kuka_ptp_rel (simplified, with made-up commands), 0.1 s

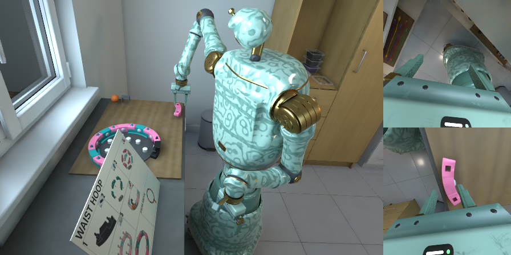R joints 31 127 -88 136 82 -30 -37, 132 -492 865, 0 1 -100, 90 -43 0, 50. L joints -16 -2 0 133 52 -140 52, 255 237 745, 0 0 -100, 0 -100 0, 110. Torso joints 305. Base. Camera 697 665 1533, -42 -73 -54, -89 45 8

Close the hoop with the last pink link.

R: PTP_REL {A1 0.00, A2 -0.41, A3 -0.01, A4 -0.36, A5 -0.09, A6 -0.02, A7 0.10}
